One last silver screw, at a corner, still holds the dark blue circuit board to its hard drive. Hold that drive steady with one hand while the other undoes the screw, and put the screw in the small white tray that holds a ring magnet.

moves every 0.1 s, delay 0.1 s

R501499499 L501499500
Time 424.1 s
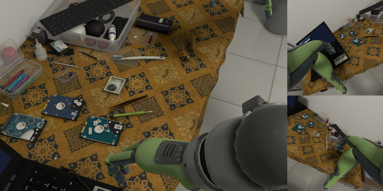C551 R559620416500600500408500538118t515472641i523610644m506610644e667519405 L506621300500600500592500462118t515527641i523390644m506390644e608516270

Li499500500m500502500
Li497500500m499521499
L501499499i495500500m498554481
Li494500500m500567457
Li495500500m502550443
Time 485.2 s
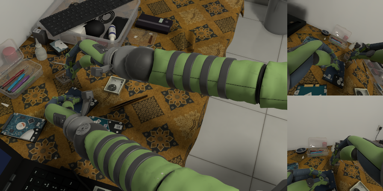C551 R451660397441580507458462583000t514537646i523546643m505551644e584607339 L451673385509557582600496491000t515468646i521450644m500467581e536603277

hold
hold
hold
hold
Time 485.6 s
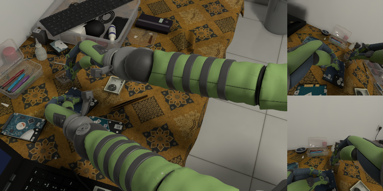C551 R451660397441581507458462583000t514537646i523546643m505551644e584608339 L451673385509557582600496491000t515468646i521450644m500467581e536603277

Lt496502500
R501499502
hold
Lm499500500
hold
Li501500499
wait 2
R501499499 Lt497501499
R500499498
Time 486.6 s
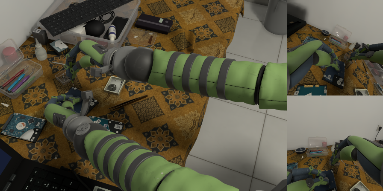C551 R451660397441581507458462583000t514537646i523546643m505551644e584608339 L451673385509557582600496492000t515469646i522450643m500467581e536603277

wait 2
Li499500501
hold
Li499500500
hold
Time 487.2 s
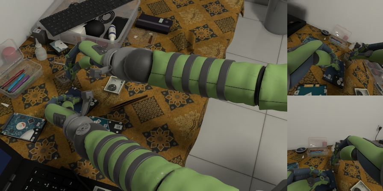C551 R451660396441581507458462583000t514537646i523546643m505551644e584608339 L451673385509557582600496491000t515468646i521449644m500467581e536603277

hold
R501500501
R501501501
R501502501
R501503501 Li501500500
R501504501
R500505500
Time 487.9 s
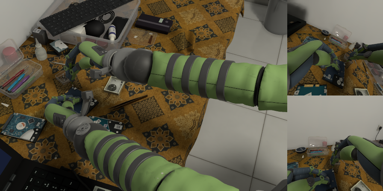C551 R451661397441581507458462583000t514537646i523546643m505551644e584609339 L451673385509557582600496491000t515468646i521449644m500467581e536603277

hold
R501502500 Li499500500
Rm501485492
hold
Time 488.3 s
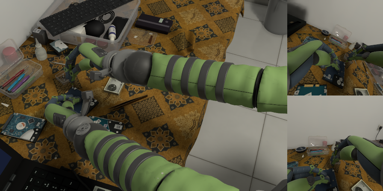C551 R451662396441580507458462583000t514537646i523546643m505551644e584610339 L451673385509557582600496491000t515468646i522449644m500467581e536603277

hold
Ri498494497m499486492
hold
R500502500
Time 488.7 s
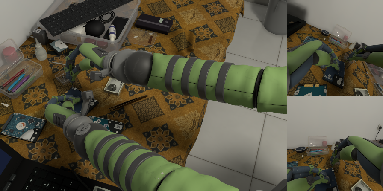C551 R451662397441581507458462583000t514537646i523546643m507552644e584610339 L451673385509557582600496491000t515468646i521449644m500467581e536603277

R501502501500498500500 Lt496503500
R501502502500494499500
R502502503501489499500
R502503504501484499500
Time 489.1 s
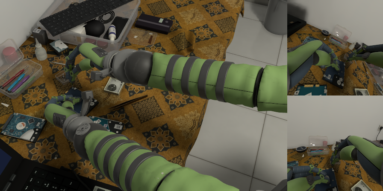C551 R451662396441581506456462581000t514537646i523546643m507552644e584609340 L451673385509557582600496492000t515469646i521449644m500467581e536603278

R502503504502480500500
R502504504502478500500
R502504503502477500500 Lt496501499
R502504503501477499500
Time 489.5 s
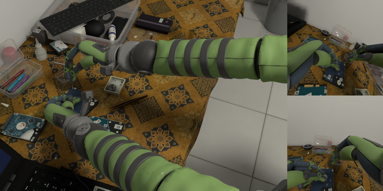C551 R451662397441581497441460571000t515537646i523546643m507552644e584596350 L451673385509557582600496492000t515469646i521449644m500467581e536603278

R502504503501477499500 Lt497501499
R501504502501476499500
R501503502502477500500
R501503502502479500500
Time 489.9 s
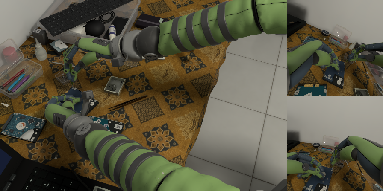C551 R451663397444581484425459553000t515538646i523546643m507553644e585587375 L451673385509557582600496491000t515468646i521449644m500467581e536603278

R501503502501481500500
R501504500500483499500 Li501500500
R501503502500486499500
R501504500500487499500
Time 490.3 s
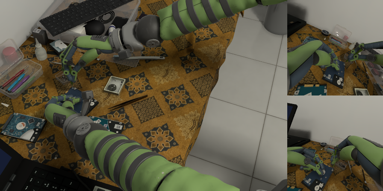C551 R451663397449582474416458534000t515538646i523546643m507552644e588590399 L451673385509557582600496491000t515468646i522449644m500467581e536603278

R501503501500488500500 Li499500500
R501502502501488500500
R501501504501488500500
R501500505501488500500
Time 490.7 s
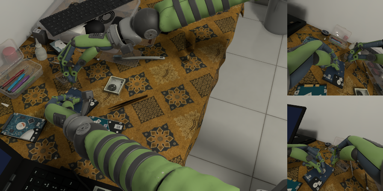C551 R451663397453583469412458522000t514538646i523546643m506552643e591602417 L451673385509557582600496491000t515468646i522449644m500467581e536603277

R501500505500486500500t502517498i499494498m499485493 Lt497502500
R501500505500483500500
R501501504500482500500
R502502503500486500500
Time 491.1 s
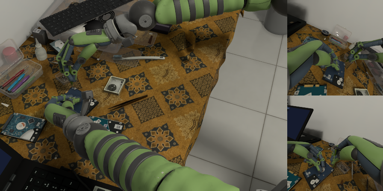C551 R451663397459584464409459507000t515538646i523546643m506551643e592619423 L451673385509557582600496492000t515469646i522449644m500467581e536603277

Ri498495498m499485492 L502502500
hold
Lt498500499
R502502500500500500500
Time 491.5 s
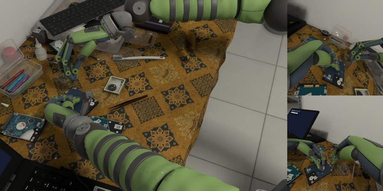C551 R451662398463583459409458497000t515538646i523546643m506551644e590627420 L451673385509557582600496491000t515469646i522449644m500467581e536603277

hold
hold
hold
hold
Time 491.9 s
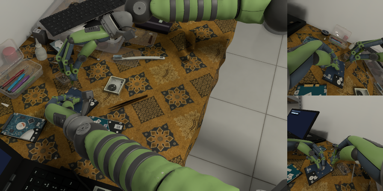C551 R452663398463583459409458497000t515538646i523546643m506551644e590627421 L451673385509557582600496491000t515468646i522449644m500467581e536603277

R501501499
R502497499 Lt497502500
R502493499
R503491499
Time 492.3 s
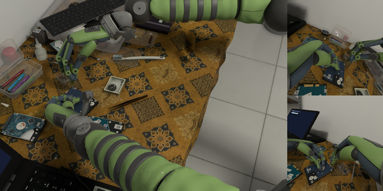C551 R452662398463583459409458497000t515538646i523546643m506551644e590627421 L451673385509557582600496491000t515468646i522449644m500467581e536603277

R502491500
R502493500 L502501500
hold
hold
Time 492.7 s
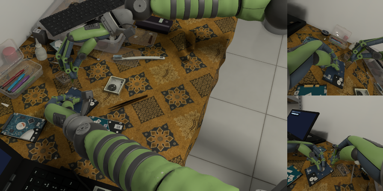C551 R452660398463583459409458497000t515538646i523546643m506551644e590625421 L451673385509557582600496491000t515469646i522449644m500467581e536603277

L502502500
hold
Rt500517497
hold
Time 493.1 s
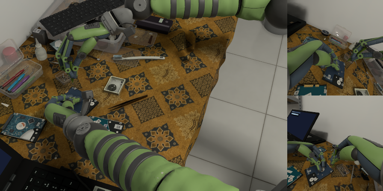C551 R452660398463583459409458497000t516538646i523546643m506551644e590625421 L451673385509557582600496491000t515469646i522449644m500467581e536603277

hold
hold
hold
R501499498
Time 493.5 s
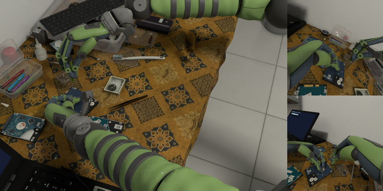C551 R452660398463583459409458497000t515538646i523546643m506551643e590625421 L451673385509557582600496491000t515468646i522449644m500467581e536603277

Lt498500499
hold
hold
L501501500t498501500
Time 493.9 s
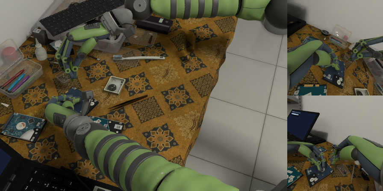C551 R452660398463583459409458497000t515538646i523546643m506551643e590625421 L451673385509557582600496491000t515468646i522449644m500467581e536603277

Lt498502500
hold
R502499500 L501502500
hold
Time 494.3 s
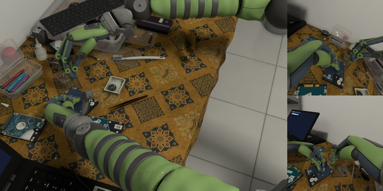C551 R452660398463583459409458497000t515538646i523546643m506551643e590625421 L451673385509557582600496491000t515468646i522449644m500467581e536603277

L502501500
hold
L502502500
hold
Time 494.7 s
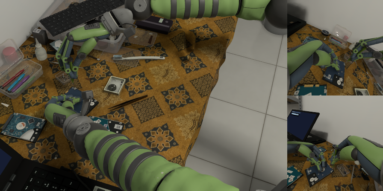C551 R452660398463583459409458497000t515538646i523546643m506551643e590625421 L451673385509557582600496491000t515468646i522449644m500467581e536603277

hold
hold
hold
Rt499518497i499495497
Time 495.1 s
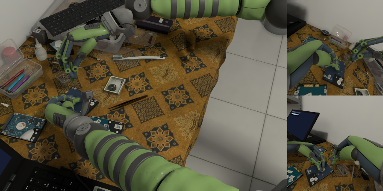C551 R452660398463583459409458497000t515537646i523546643m506551643e590625421 L451673385509557582600496491000t515468646i522449644m500467581e536603277

R501499500500501500500
R501500500500504500500 Lt497500499
R501500499500508500500 L502501500
R501500498499512500500
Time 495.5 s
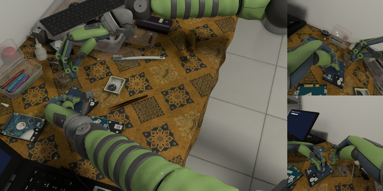C551 R452660398463584459409459498000t514537646i523546643m506551644e590624422 L451673385509557582600496491000t515468646i522449644m500467581e536603277

R502499497498515501500i498496498m500486492 L501502500
R502500497498516501500e505459499
R503500498499514501500 Lt497502500
R503500498499511500500
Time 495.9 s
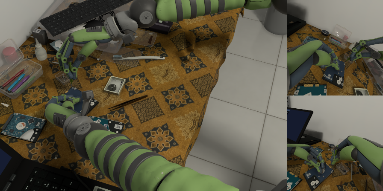C551 R452660397457583464410458512000t514537646i522546643m507552644e593614424 L451673385509557582600496491000t515467646i522449644m500467581e536603277

R502501497499509500500
R502500498499509500500
R502501497499509499500
R503498500499510500500
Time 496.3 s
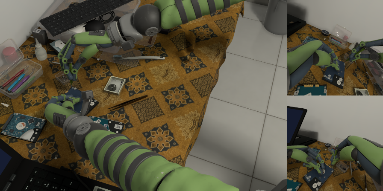C551 R452661397453582468412458523000t514537646i522546643m507552644e592600417 L451673385509557582600496491000t515468646i522449644m500467581e536603277

R502498502499510500500t502518497i499495498
R502496503500510500500
R501497502500513500500 Li500501500
R501498500499516500500
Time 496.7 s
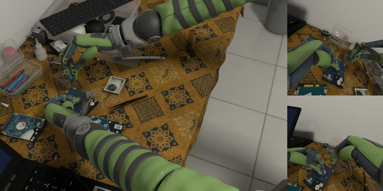C551 R452661397450582472415459533000t514537645i523546643m507552644e589589400 L451673385509557582600496491000t515468646i522449644m500467581e536603277

R501498499499518500500
R501497500499519501500
R501498499499521500500
R500499497499526500500
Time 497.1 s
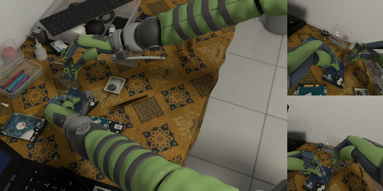C551 R452661397446582479421460546000t514537645i523547643m507552644e586585379 L451673385509557582600496491000t515468646i522450644m500467581e536603277

R500498496498529500500
R500497494498530501500
R500496494498528501500
R500498494499523501500
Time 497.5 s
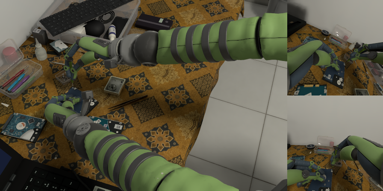C551 R451661398442581495440462571000t514537645i523547644m507552644e584593353 L451673385509557582600496491000t515468646i522450644m500467581e536603277

R500500495500516500500
R501502498500510500500
hold
hold
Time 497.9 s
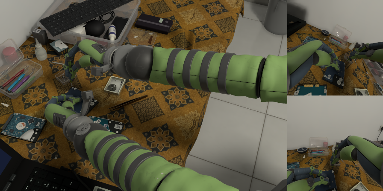C551 R451660396441581506457462582000t514537645i523547644m507552644e584605341 L451673385509557582600496491000t515468646i522450644m500467581e536603277

hold
R501500500
hold
hold
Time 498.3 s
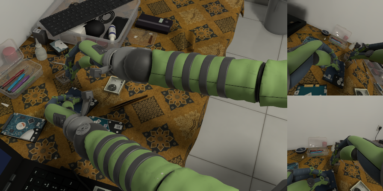C551 R451660397441581507458462583000t514537645i523547644m507552644e584607340 L451673385509557582600496492000t515468646i522450644m500467581e536603277

Rt502518498
Li499500500
hold
R501499501 Lt497500499
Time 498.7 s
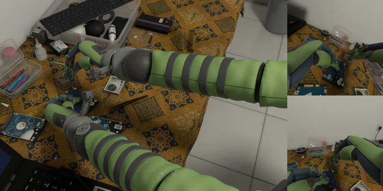C551 R451660396441581507458462583000t515537645i523547644m507552644e584607340 L451673385509557582600496491000t515468646i521449644m500467581e536603277

R501499502
hold
hold
L501501500
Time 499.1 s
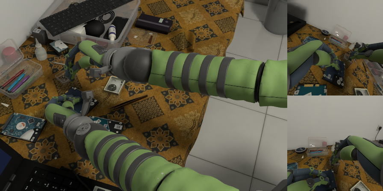C551 R451660397441581507458462583000t515537646i523547644m507552644e584607340 L451673385509557582600496491000t515467646i521449644m500467581e536603277

hold
L501502500t497502500i501500500
hold
R502499500
hold
L502501500i499500500
R502499501
L502502500
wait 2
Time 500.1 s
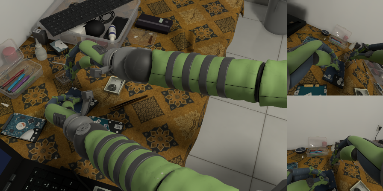C551 R451661397441581507458462583000t515537646i523547644m507552644e584607340 L451673385509557582600496491000t515468646i521449644m500467581e536603277

hold
R501501500t503518498m498484491
R501502500
R501504500m499483490
R501505501
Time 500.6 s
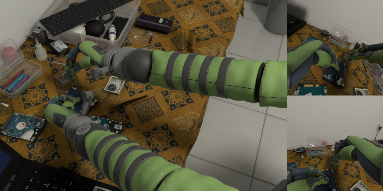C551 R451661397441581507458462583000t515537646i523547644m504551643e584607340 L451673385509557582600496491000t515468646i521449644m500467581e536603277

R501506501
hold
hold
hold
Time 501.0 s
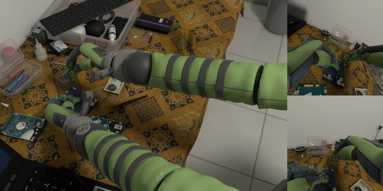C551 R451663397441581507458462583000t516537646i523547644m505551643e584608340 L451673385509557582600496491000t515468646i521449644m500467581e536603277

R501502500t500518497m500484491
R501503501500499500500
R501503501501496500500
R501503502501492499500
